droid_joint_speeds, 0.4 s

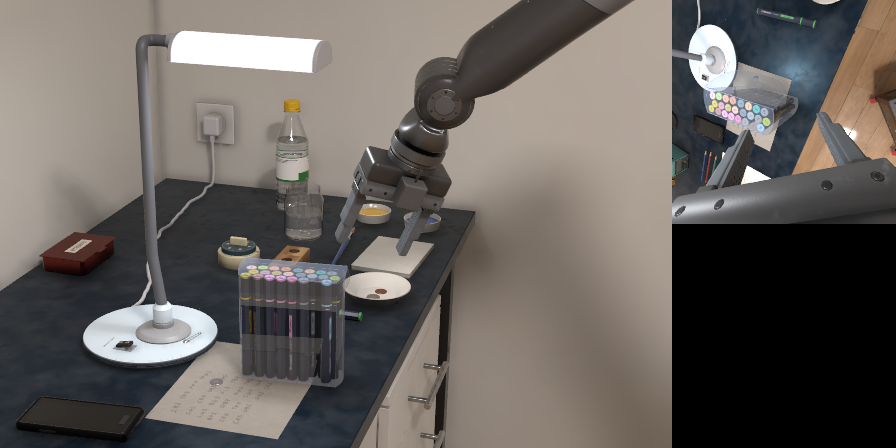R joints 37 21 -3 108 -10 29 -108, 509 -400 203, 23 -32 -92, -94 18 -30, 79. Camera 1180 729 710, -45 -82 -35, -88 47 1

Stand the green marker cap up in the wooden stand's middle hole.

[0.64, 0.28, 0.28, 0.06, -0.46, -0.90, -0.93, 0.60]
